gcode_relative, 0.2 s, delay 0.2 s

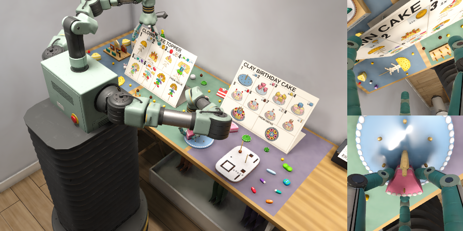R 401 -282 810, 0 0 -100, -97 -24 0, 37, tips 0 -28 146, 23 13 146, -23 12 146. L 577 206 1061, 0 0 -100, 0 -100 0, 142, tips 0 82 147, 71 -41 147, -71 -41 147. Base. Camera -529 -994 2018, 54 49 -68, 69 -72 4

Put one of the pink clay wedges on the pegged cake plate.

T1 G91 G1 X0.0 Y0.0 Z0.0 A0.0 B0.0 C0.0 S47.4
T1 M100 (thumb) 0.0 -3.4 0.1
T1 M100 (index) 2.4 1.7 0.2
T1 M100 (middle) -3.0 1.5 0.1
